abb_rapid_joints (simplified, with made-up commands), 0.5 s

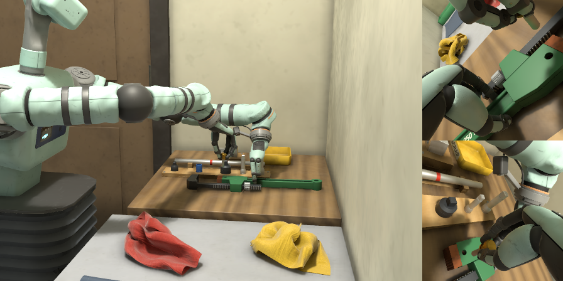R joints 106 13 -81 68 -130 66 -147, 559 178 96, 0 0 -100, 81 58 0, 6, tips 13 30 104, 20 48 105, 5 50 105. L joints 77 32 -32 36 121 -103 -47, 655 188 23, 0 0 -100, -3 100 0, 14, tips 13 -20 104, 13 -58 106, 5 -36 55. Torso joints 186. Base. Camera 730 -1292 496, -14 96 -23, 99 14 0
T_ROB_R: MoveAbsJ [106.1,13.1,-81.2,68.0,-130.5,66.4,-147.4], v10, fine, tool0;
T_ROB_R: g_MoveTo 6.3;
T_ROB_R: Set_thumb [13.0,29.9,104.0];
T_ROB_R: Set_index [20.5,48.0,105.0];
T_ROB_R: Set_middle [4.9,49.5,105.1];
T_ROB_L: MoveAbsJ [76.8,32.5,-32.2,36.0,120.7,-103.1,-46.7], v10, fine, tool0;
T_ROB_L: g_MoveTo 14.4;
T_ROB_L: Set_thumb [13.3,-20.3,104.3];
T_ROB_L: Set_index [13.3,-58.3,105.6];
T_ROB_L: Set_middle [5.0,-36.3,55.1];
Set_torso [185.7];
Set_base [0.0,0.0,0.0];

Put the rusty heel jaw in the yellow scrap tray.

T_ROB_R: MoveAbsJ [108.9,32.0,-80.1,101.4,-135.3,76.1,-135.7], v300, fine, tool0;
T_ROB_R: g_MoveTo 0.0;
T_ROB_R: Set_thumb [14.0,42.9,100.0];
T_ROB_R: Set_index [18.4,42.2,102.1];
T_ROB_R: Set_middle [5.2,41.0,101.3];
T_ROB_L: MoveAbsJ [69.2,40.9,-31.8,60.6,124.0,-104.0,-32.3], v200, fine, tool0;
T_ROB_L: g_MoveTo 26.4;
T_ROB_L: Set_thumb [13.2,-11.7,104.4];
T_ROB_L: Set_index [13.3,-65.6,105.6];
T_ROB_L: Set_middle [5.0,-36.3,60.2];
Set_base [0.0,0.3,0.0];
